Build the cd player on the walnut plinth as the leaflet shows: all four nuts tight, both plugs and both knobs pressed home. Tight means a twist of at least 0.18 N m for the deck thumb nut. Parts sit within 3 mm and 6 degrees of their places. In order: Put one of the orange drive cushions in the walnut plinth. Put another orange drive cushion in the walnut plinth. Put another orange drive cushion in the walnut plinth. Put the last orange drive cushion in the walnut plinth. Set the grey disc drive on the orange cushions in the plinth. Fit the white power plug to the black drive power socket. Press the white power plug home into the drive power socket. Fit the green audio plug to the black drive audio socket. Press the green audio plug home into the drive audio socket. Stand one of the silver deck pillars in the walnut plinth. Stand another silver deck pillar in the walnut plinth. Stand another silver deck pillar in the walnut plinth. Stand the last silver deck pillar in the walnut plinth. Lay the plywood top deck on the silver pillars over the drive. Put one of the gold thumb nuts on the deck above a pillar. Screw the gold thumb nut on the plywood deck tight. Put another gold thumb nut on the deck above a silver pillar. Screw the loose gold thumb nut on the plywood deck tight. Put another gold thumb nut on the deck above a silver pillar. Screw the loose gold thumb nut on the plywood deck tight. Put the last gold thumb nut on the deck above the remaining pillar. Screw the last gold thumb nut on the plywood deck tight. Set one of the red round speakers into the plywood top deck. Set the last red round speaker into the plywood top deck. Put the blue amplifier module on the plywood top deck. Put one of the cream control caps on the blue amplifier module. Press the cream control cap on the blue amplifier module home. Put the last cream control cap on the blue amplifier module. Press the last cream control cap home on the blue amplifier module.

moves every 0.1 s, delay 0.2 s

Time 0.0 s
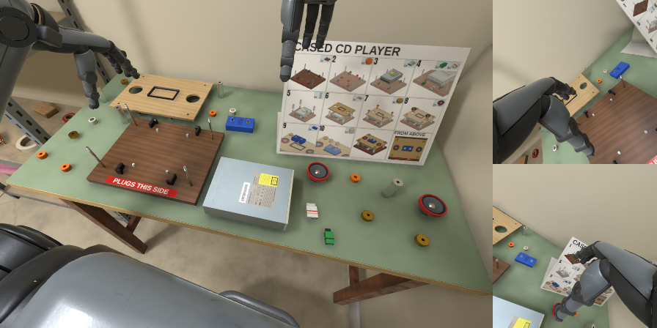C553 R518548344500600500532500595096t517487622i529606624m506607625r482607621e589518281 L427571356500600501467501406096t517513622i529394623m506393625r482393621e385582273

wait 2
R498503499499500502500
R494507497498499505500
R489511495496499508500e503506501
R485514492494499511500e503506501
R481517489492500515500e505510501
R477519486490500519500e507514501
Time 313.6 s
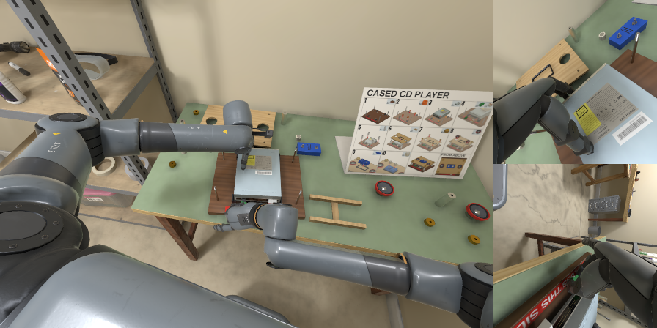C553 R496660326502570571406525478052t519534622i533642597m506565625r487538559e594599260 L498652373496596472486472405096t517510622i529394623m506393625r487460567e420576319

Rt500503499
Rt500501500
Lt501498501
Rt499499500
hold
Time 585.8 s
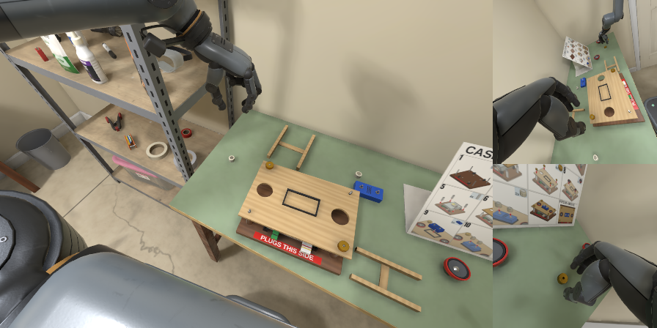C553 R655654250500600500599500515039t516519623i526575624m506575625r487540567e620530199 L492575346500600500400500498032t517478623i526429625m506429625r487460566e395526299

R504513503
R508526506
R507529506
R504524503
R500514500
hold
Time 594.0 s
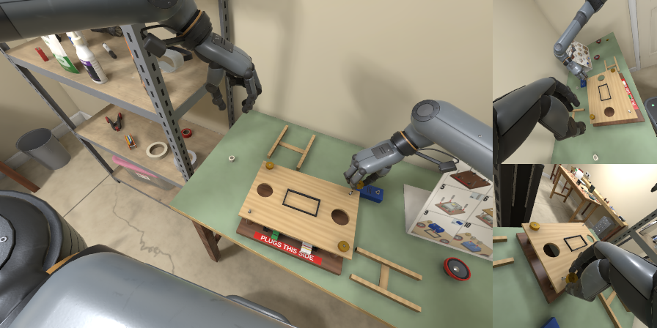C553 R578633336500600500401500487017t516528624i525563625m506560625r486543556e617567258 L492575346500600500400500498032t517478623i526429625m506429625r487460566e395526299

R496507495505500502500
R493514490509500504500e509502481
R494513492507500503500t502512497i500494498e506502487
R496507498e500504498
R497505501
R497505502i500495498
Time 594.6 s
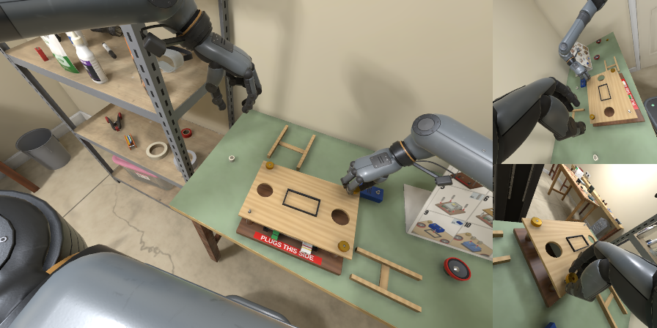C553 R576637333496600508401497487017t517528624i525563625m506560625r486543556e619567253 L492575346500600500400500498032t517478623i526429625m506429625r487460566e395526299

R498505501
R499505500t501514496i500494498
Rt501516495m500494497
R499502500t501517495i499493498
hold
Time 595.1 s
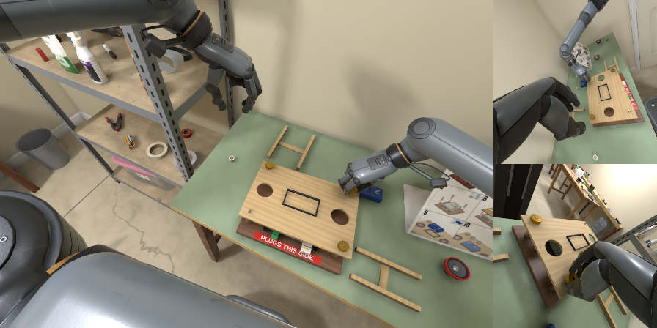C553 R575639334496600509401497487017t517528624i525563624m506559625r486543556e619569253 L492575346500600500400500498032t517478623i526429625m506429625r487460566e395526299

hold
R499504500
R499508500
hold
R498503499
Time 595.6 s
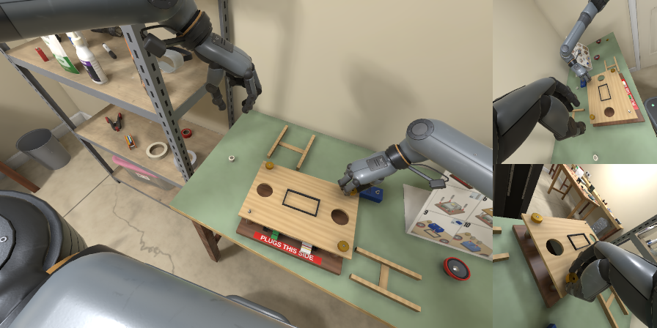C553 R575640334496600509401497487016t517528623i525563624m506559625r486543556e618570253 L492575346500600500400500498032t517478623i526429625m506429625r487460566e395526299

hold
hold
R500501500495500498500t501512497i500495499m500496499
R502499500491500496500t500504499i500498499m500499499
R502499500493500497500t500499500i500501500m500500499
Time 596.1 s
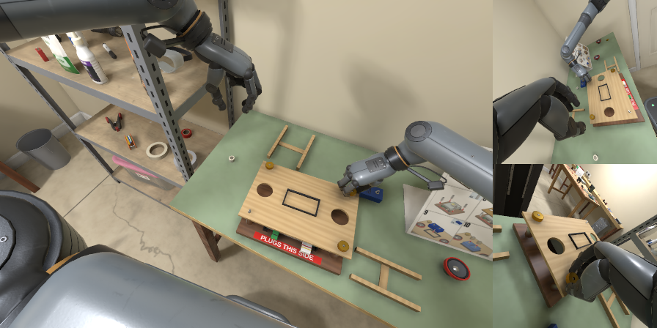C553 R575641334496600508401497487016t516528623i525562624m506559624r486543556e618570253 L492575346500600500400500498032t517478623i526429625m506429625r487460566e395526299

R501500500497498498500t500498500m500501500
R502498499499485500500t500498500i500501500m500502500 L501499499
R503498499500471500500t500498500i500502500m500502500
R501500500500465500500t500496500i500504500m500505500r500499502 L501500500
R500502500500466500500t500498500i501506500m500508499r500499505e482499526
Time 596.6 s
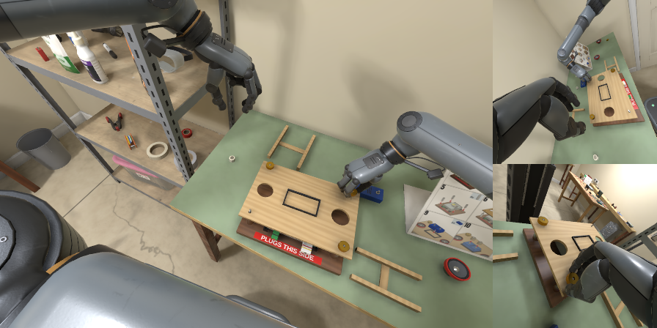C553 R576641334500600500404500473021t516526623i525565624m506562625r486543556e615570259 L492575346500600500400500498032t517478623i526429625m506429625r487460566e395526299

R500502499499479500500m500508499r500499505
R500500500500492500500i500501500m500505500r500499505
Rm500501500r500499505
Rm500499500r500499505
R499500500t501504500i500499500m500498500r500499504 L499500500
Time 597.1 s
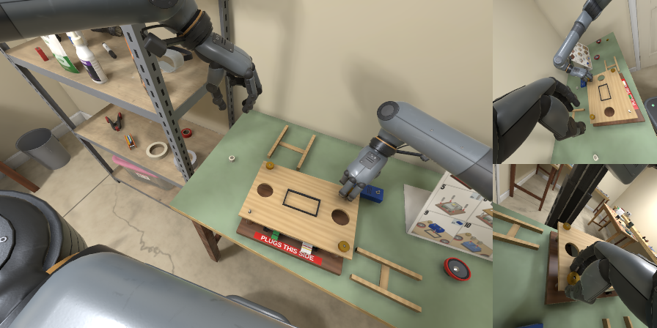C553 R576641334500600500422500437031t516523623i526570624m506571624r487541562e608570269 L492575346500600500400500498032t517478623i526429625m506429625r487460566e395526299

Rt501505500i500496500m500493500
Rm500496500
Rt500504500i500496500m500495500
R500500500t500499500i500496500m500496500
Ri500496500m500496500
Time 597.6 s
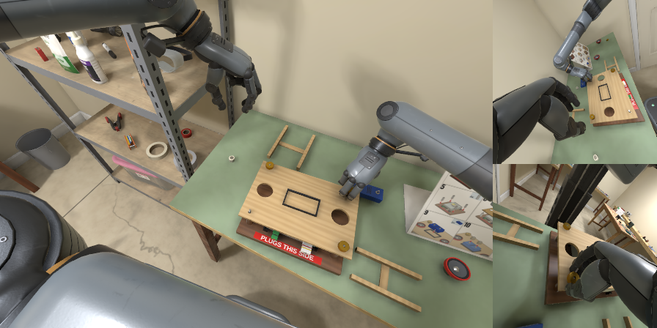C553 R576641334500600500422500437022t517527624i525566624m506566624r487540567e608570269 L492575346500600500400500498032t517478623i526429625m506429625r487460566e395526299

Rt500501500i500501500m500500499
Rt501509498i500498499m500497498r500500499 L500500500
Rt501517496i500494498m500494497r500500497
Rt502520494i499491497m500491497
R500500500500504500500r500500497
R499500499500523500500m500491497r500500497
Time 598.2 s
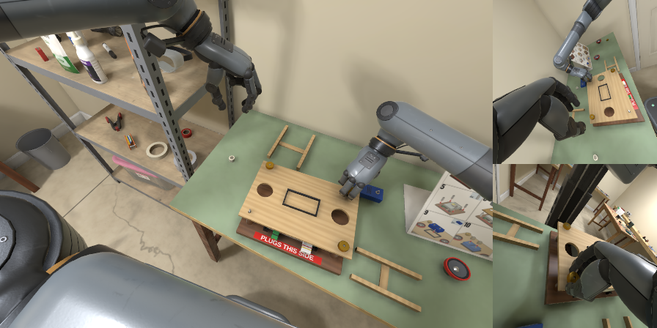C553 R576642334500600500422500437018t517529623i525564624m506564624r487540566e608570269 L492575346500600500400500498032t517478623i526429625m506429625r487460566e395526299

R499500499500543499500t501511497i500494499m500493498r500500497
R499501499501552499500t501513497r500500497e527496460
R500501499501554500500r500500497
R500501499501554500500t501515495i499493498m500493497
R501502500500553499500t502518494i499492497m500491496r500501497e518484462
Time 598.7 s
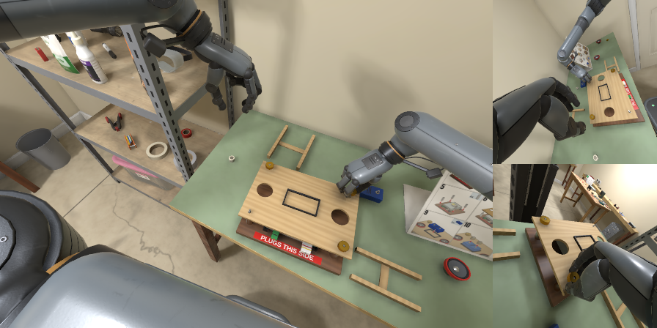C553 R576642334501600500401501486017t517529623i525563624m506563624r487540561e616570258 L492575346500600500400500498032t517478623i526429625m506429625r487460566e395526299

R501502500500547499500
R501502499501542500500m500491497e508495473
R500502499501540500500r500501499e502518472
R500502499500540500500e495540470
R500502499501541499500e487553472 L501500500
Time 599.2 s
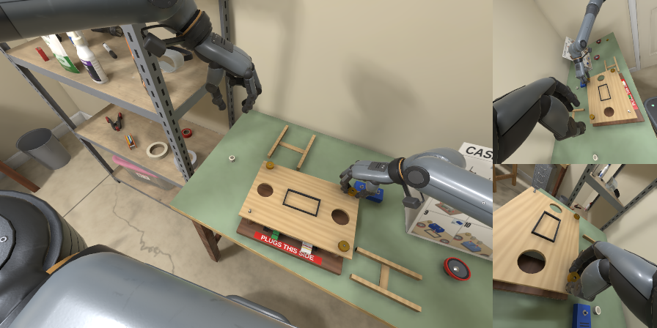C553 R576641333501600499429501570016t517530623i525563624m506563624r487541557e625564239 L492575346500600500400500498032t517478623i526429625m506429625r487460566e395526299

R500502499501546499500
R500501499500551499500
R500501499500555498500
R500501499500556498500
R500501499500555498500
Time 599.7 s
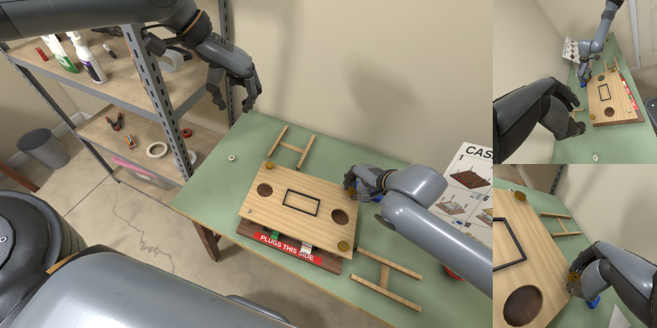C553 R576641333499600500502500600016t516530623i525563624m506564624r487542557e618587228 L492575346500600500400500498032t517478623i526429625m506429625r487460566e395526299

R499501499500555498500
R498500498499543499500
R498500498499522499500
hold
hold
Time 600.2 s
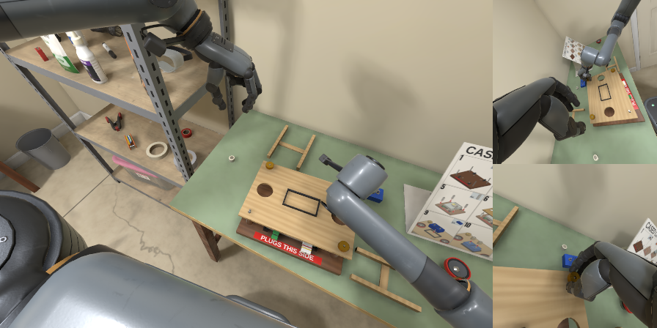C553 R576641333499600501583500556017t517531623i525564624m506564625r487542557e600606240 L492575346500600500400500498032t517478623i526429625m506429625r487460566e395526299

hold
R500500499t501508498i500495499m500495498
R501499500t499500500i500499500m500499500
Rt500499500i500501500m500501500
R501499499499496500500t500499500i500502500m500502500
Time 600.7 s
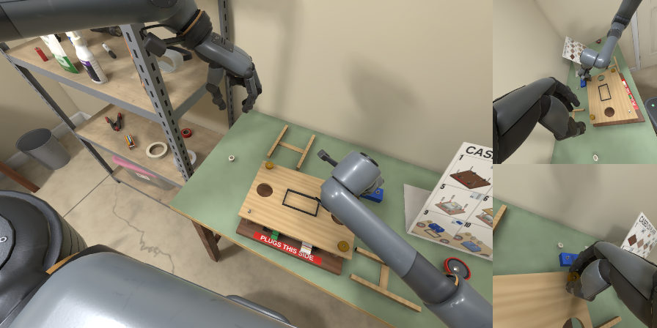C553 R575641334500600501586500551017t517531623i525564624m506564625r487542557e598607241 L492575346500600500400500498032t517478623i526429625m506429625r487460566e395526299

R501498500499477500500t500499500i500503500m500503500e520487487
R501497500499457500500t500498500i500503500m500503500
R501498499499448501500t500498500i500502500
R501499498499445501500t500498499e535464473
R501500499500444501500t500498500m500501500r500499503
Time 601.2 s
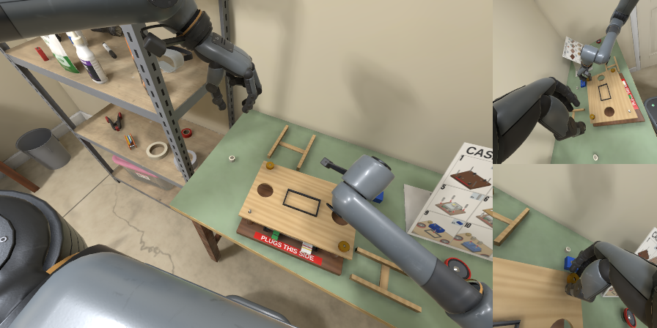C553 R576641334500600500565500576024t517527624i525567624m506568625r487542557e606602236 L492575346500600500400500498032t517478623i526429625m506429625r487460566e395526299

R501500500500445502500i500501500r500499505
R501499501500449502500r500498506
R501499501500452501500r500499506
R501500500500454501500r500500505
R502499500499456501500
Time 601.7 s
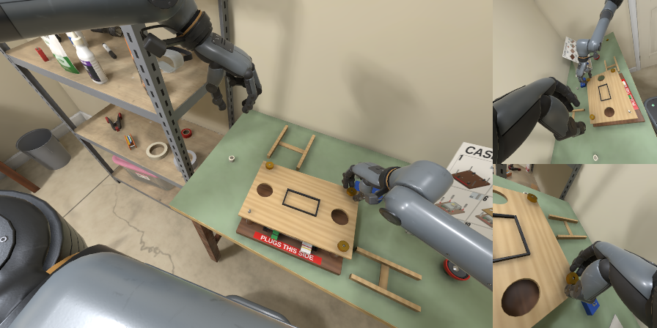C553 R576641334501600499471501596028t517525623i526569624m506569625r487541561e621581229 L492575346500600500400500498032t517478623i526429625m506429625r487460566e395526299

R501499501499455501500r500500502
R499499501499451502500
R498499500499447502500
R498499500499444502500
R499500501499444501500
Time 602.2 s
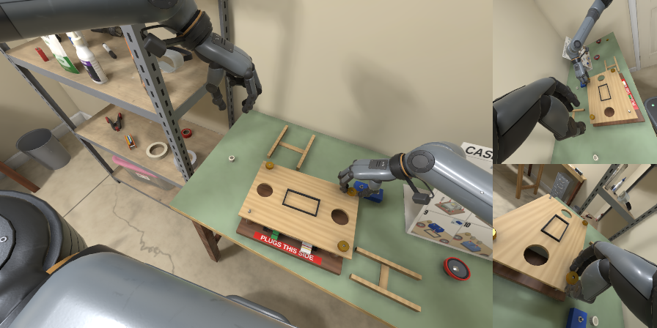C553 R576641334501600500409501541028t517524623i526569624m506569625r487540566e621573243 L492575346500600500400500498032t517478623i526429625m506429625r487460566e395526299

R499502500499445501500
R499502500499449500500
R499501500499469500500
R500500499499489500500
hold
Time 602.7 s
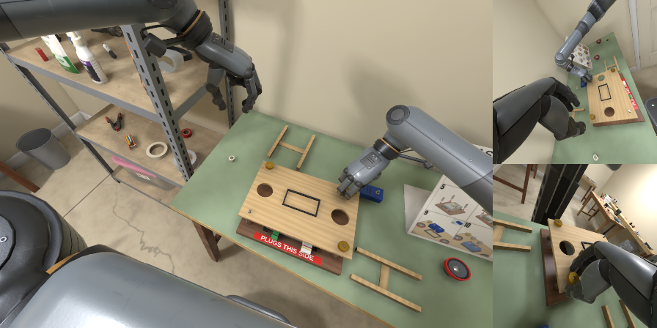C553 R576642334500600501416500445028t517524623i526569624m506569625r487540567e608576265 L492575346500600500400500498032t517478623i526429625m506429625r487460566e395526299

hold
hold
Ri500501500m500499500
R499500501t500505500i500496500m500494500
hold
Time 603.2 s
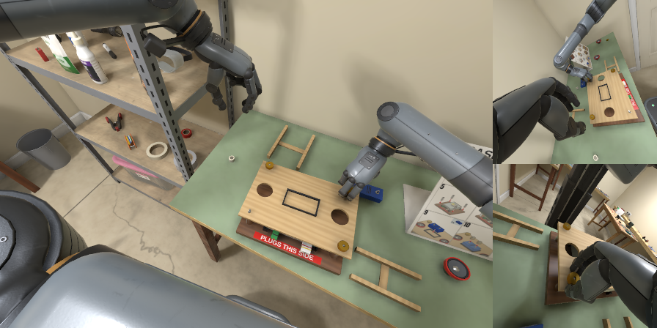C553 R576642334500600500422500437028t517524623i526569624m506569625r487540567e607576268 L492575346500600500400500498032t517478623i526429625m506429625r487460566e395526299

Rm500494499
Rt500499500i500496500
Ri500496500m500499500
Rt501501500i500501500
Rt501509498i500498499m500496499r500500499
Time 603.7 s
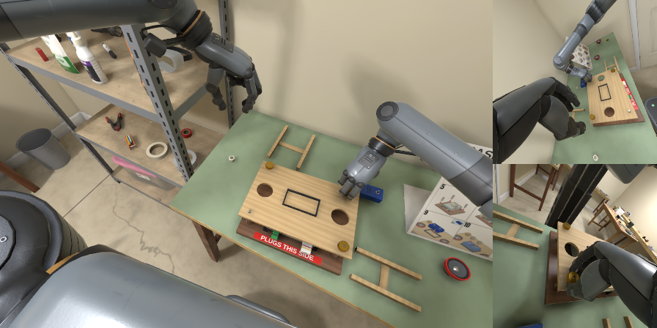C553 R576642334500600500422500437020t516527624i525565625m506563625r487540567e606576268 L492575346500600500400500498032t517478623i526429625m506429625r487460566e395526299

Rt502515496i500495498m500494497r500500497
R500500499500514500500t501512497i500496499m500495498e509498490
R500501498501536499500t501512497i500495499m500494498r500500497
R500501498501550499500t501512497i500494499m500494498r500500497
R500500498501555500500t502514496i499493498m500493497r500500497
R500501499501555500500t502517495r500500497e523496454
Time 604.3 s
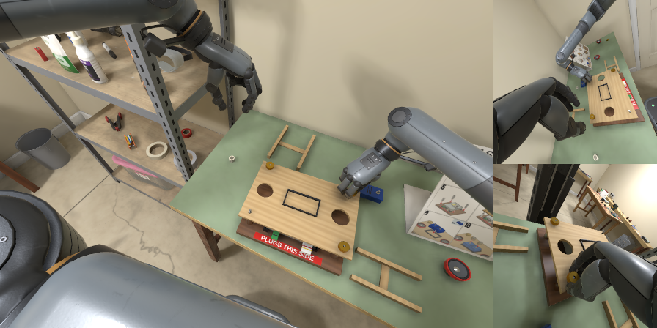C553 R576642334501600500405501468017t516529623i525564624m506562624r487540563e611575262 L492575346500600500400500498032t517478623i526429625m506429625r487460566e395526298

R501501499500555500500t503518494i499492497m500492496r500500497
R501501499500553500500
R500502499501549500500t503517495r500501498e508501466
R498501499501546500500r500501498e498522467
R498501499501546499500e490536470
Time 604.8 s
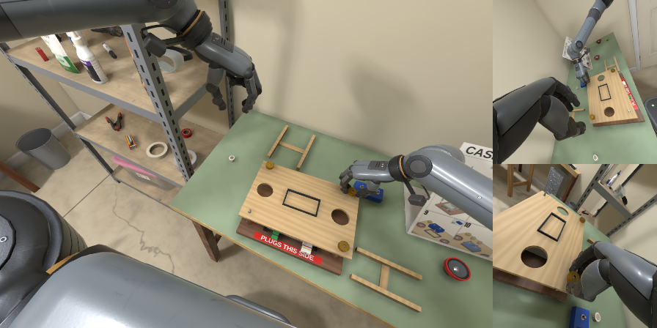C553 R576642334501600499422501562016t516530623i525564624m506562624r487540559e622573240 L492575346500600500400500498032t517478623i526429625m506429625r487460566e395526299

R498501499501548499500 L500500500
R498501499501551499500m500492497r500501499
R498501500501554499500
R498500500501555499500
R499500500501556498500
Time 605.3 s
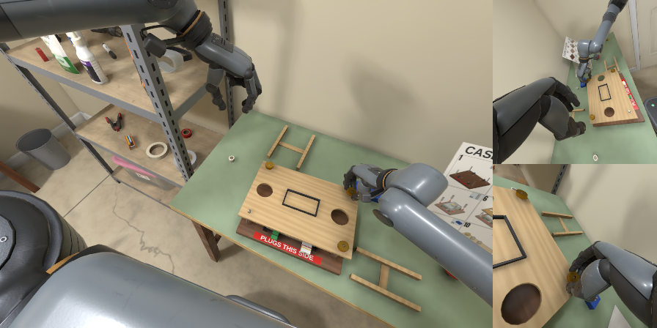C553 R576642334500600499500501600016t516530623i525564624m506562624r487542557e617589227 L492575346500600500400500498032t517478623i526429625m506429625r487460566e395526299

R499500501501556498500
R499500501500553498500e460526534
R498499500500535499500
hold
R499499500500503499500
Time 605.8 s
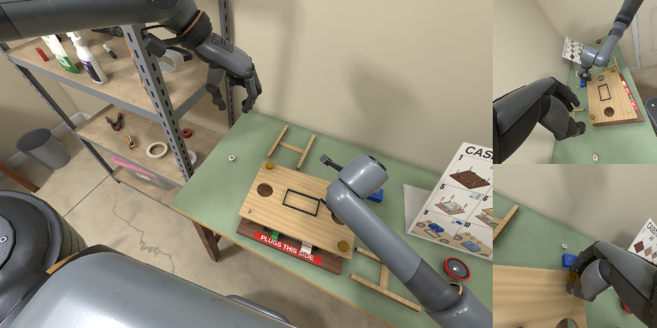C553 R576642334499600500583500556016t516530623i525564624m506562624r487542557e598609238 L492575346500600500400500498032t517478623i526429625m506429625r487460566e395526299

hold
hold
hold
hold
R500499500t502510498i500495499m500495499
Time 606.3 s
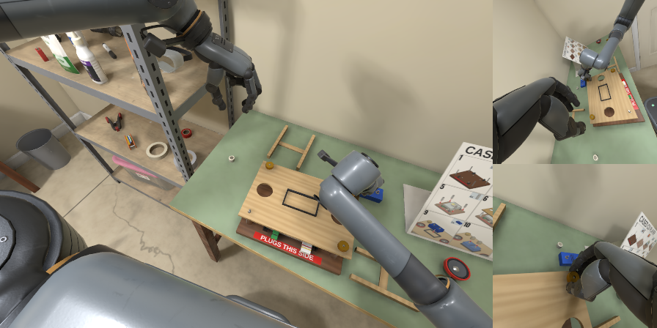C553 R576642334500600500586500551016t516530623i525564624m506562624r487542557e595610240 L492575346500600500400500498032t517478623i526429625m506429625r487460566e395526299

R500498500t500501500i500499500m500499500
Rt500499500i500501500m500501500
R500499501500496500500t500499500i500501500m500502500
R500498501499477501500t500498499i500502499m500502499
R500497500499457501500t500498500i500503500m500503500e535479474
R501497499500447501500m500503499
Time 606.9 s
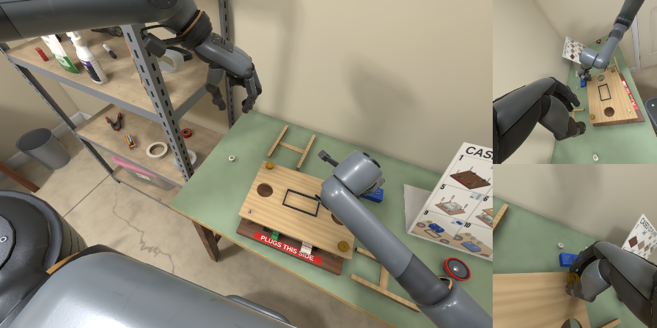C553 R576641334500600500583500556021t516528623i525566624m506564625r487542557e595610240 L492575346500600500400500498032t517478623i526429625m506429625r487460566e395526299

R502499498500445501500i500501500
R501500498500445501500t500499500m500503500r500499502
R500500500500445501500t501499500r500499505
R500499501500448502500i500501501r500499505
R501499501499451502500r500499506
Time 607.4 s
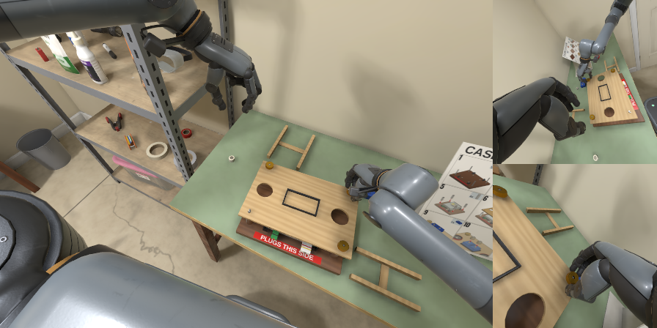C553 R576641334501600500499500600026t516525623i525568624m506568624r487542557e613595228 L492575346500600500400500498032t517478623i526429625m506429625r487460566e395526299

R502499501499453501500t500499500r500499505
R502499501500454501500
R501499500500453502500r500500503
R499499500499449502500i500501500
R498499500499445502500
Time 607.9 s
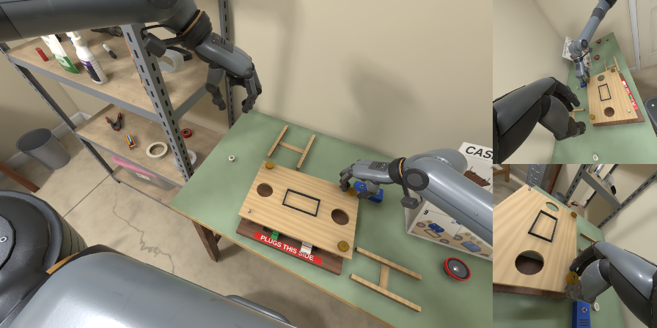C553 R576641334501600500421501562028t517524623i526569625m506569624r487540565e622577235 L492575346500600500400500498032t517478623i526429625m506429625r487460566e395526299

R499499501499445501500
R499500500499445501500
R499502500499445501500
R499502500499453501500
R500501500499474500500
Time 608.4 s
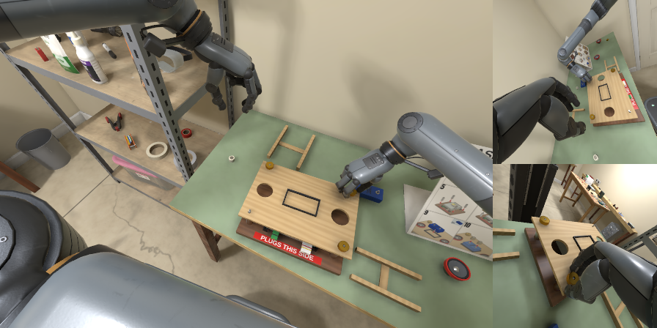C553 R576641334500600501406500467029t517524623i526570625m506569624r487540567e613578257 L492575346500600500400500498032t517478623i526429625m506429625r487460566e395526299

R501500499499492499500
hold
hold
hold
hold
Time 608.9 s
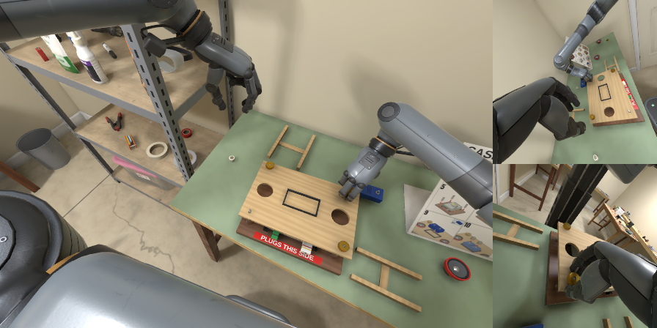C553 R576642334500600500422500438029t517524623i526570625m506569624r487540567e606578267 L492575346500600500400500498032t517478623i526429625m506429625r487460566e395526299

R498500501
hold
hold
hold
Rt500504500i500495500m500496500
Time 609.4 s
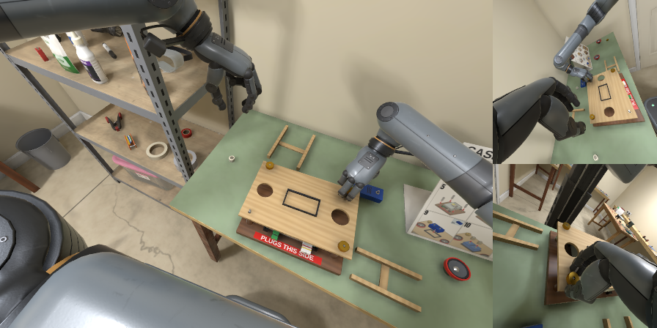C553 R576642334500600500422500438029t517524623i526570625m506569624r487540567e606578267 L492575346500600500400500498032t517478623i526429625m506429625r487460566e395526299

Rt500505500
Ri499494500m500495500
Rt500504500i499495500m500495500
Rt500501500i500498500m500499500
Rt501509498i500496499m500498499r500500498
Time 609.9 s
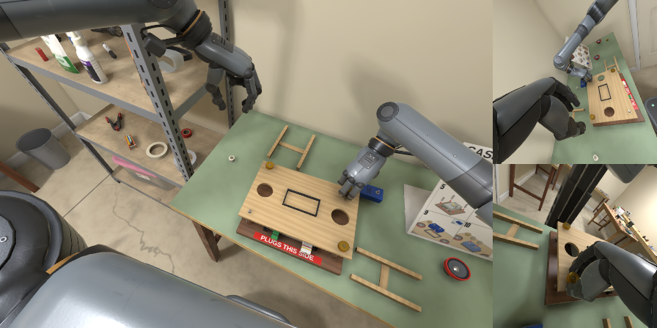C553 R576642334500600500422500438021t517527624i525565625m506565624r487540567e606578267 L492575346500600500400500498032t517478623i526429625m506429625r487460566e395526299

Rt502516495i499492497m500495497r500500497
Rt502519494i499491497m500493497
R499500500500508500500t502519494i499489496m500492497r500500497
R498500500501529500500r500500497e516501479
R498501500501547499500t502517495i499490497m500494498
R499500500501554500500i499490497r500500497
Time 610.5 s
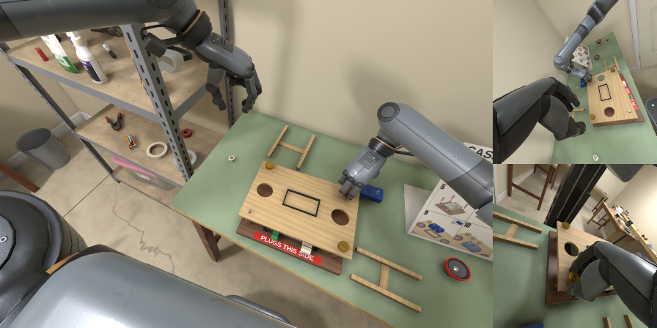C553 R576642334500600500419500441016t516530623i525564625m506562623r487540564e607578266 L492575346500600500400500498032t517478623i526429625m506429625r487460566e395526298

R499501500501555500500t503519494
R499501501500555500500r500500497e520496455
R500501501500554499500r500501497
R499502500501552499500e507506461
R499502500502550500500e495528462
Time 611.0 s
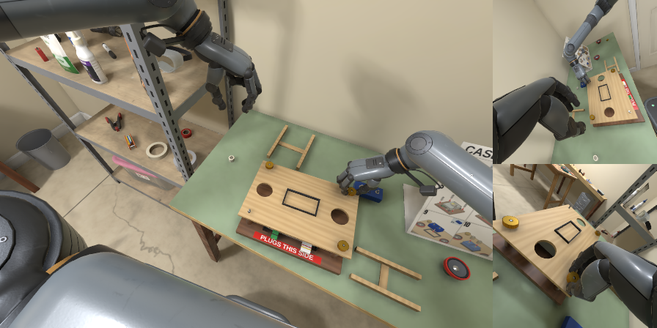C553 R576642334501600499406501533016t516529623i525563624m506561623r487540559e619578245 L492575346500600500400500498032t517478623i526429625m506429625r487460566e395526299

R499501500502550500500i499490497r500501499e487537469
R499501501501550499500
R498501501501552499500
R498501501501554498500
R499501501500555498500
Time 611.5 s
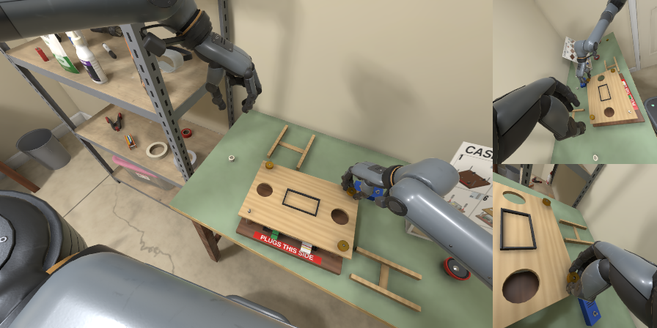C553 R576641334499600499471501596016t515529623i525563624m506561623r487542557e617589228 L492575346500600500400500498032t517478623i526429625m506429625r487460566e394526299

R499501501500555498500
R499500500500555498500
R498500500500553498500t505519494r500501500
R498500500500535498500
hold
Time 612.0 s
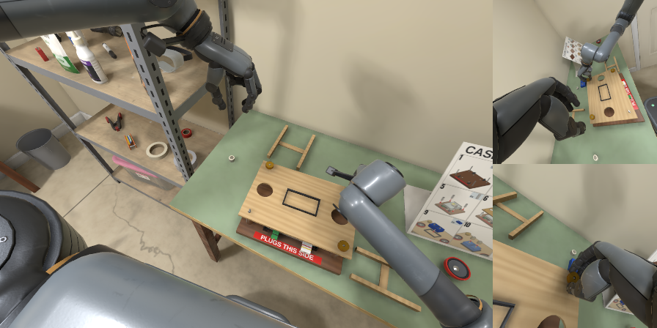C553 R576642334499600500566501575016t515530623i525563624m506562624r487542557e598609233 L492575346500600500400500498032t517478623i526429625m506429625r487460566e395526299

hold
R499500500499500500500
Rt504515496i499491497m500494498
R498499501t501506499i500496499m500498499
Rt500499500i500501500m500501500
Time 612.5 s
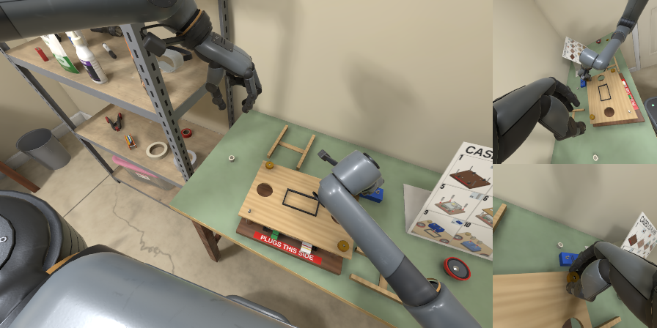C553 R576642334500600501586500551016t516530623i525564625m506562624r486543557e590613239 L492575346500600500400500498032t517478623i526429625m506429625r487460566e395526299

R499499501t500499500i500501500m500501500
R499499501500497500500t500498500i500502500m500502500
R499498501500479500500t500498500i500502500m500502500e519491488
R500497500499458500500t500496500i500503500m500503500
R501497499499448501500i500503500m500503499
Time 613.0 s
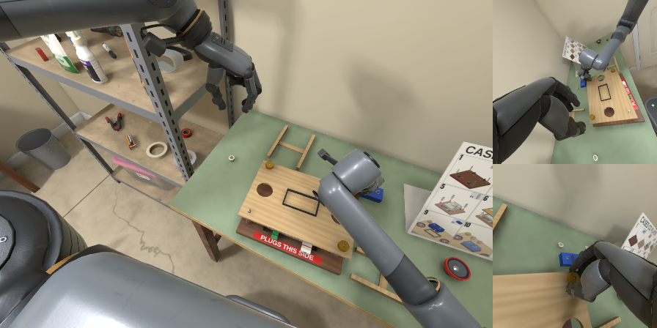C553 R576641334500600500585500552021t515528623i525566625m506564624r486543557e590613239 L492575346500600500400500498032t517478623i526429625m506429625r487460566e395526299

R501499499500446501500t500498500m500502499e538470474
R501500500500445501500t501499500m500502500r500498504
R501500500500446501500r500499505
R501499501500447501500m500501501r500499505
R501500500499449501500r500499506
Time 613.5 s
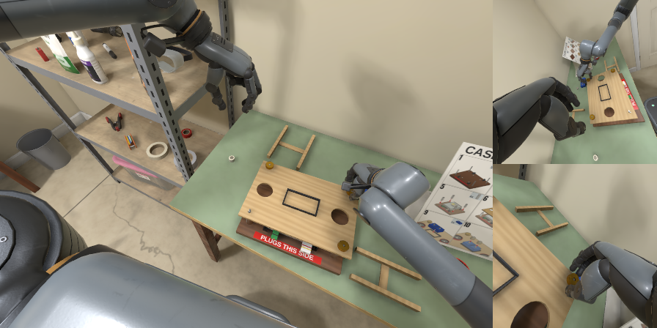C553 R575641334501600499511501599028t515525623i526569625m506568624r486543557e610599227 L492575346500600500400500498032t517478623i526429625m506429625r487460566e395526299

R502500500499450502500
R501499501499451502500t501500500r500499504
R500498501500450501500
R499499501500447502500
R499499501499444502500
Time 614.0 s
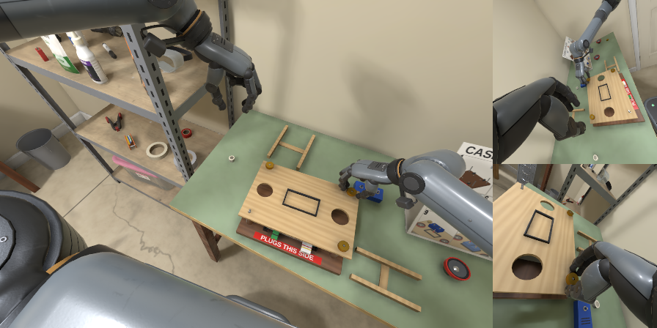C553 R576641334501600500425501567029t516524623i526570625m506570625r487540565e620581235 L492575346500600500400500498032t517478623i526429625m506429625r487460566e395526299

R499499500499444501500
R499501500499445500500
R499503499499445500500
R499502499498457500500
R500500500498478500500
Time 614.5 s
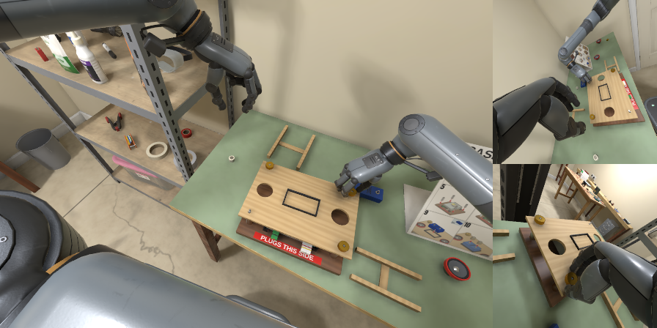C553 R575641334500600501404500473029t517524623i526570625m506570625r487540566e611580258 L492575346500600500400500498032t517478623i526429625m506429625r487460566e395526299

hold
R500500499
R501500499
hold
R500500500
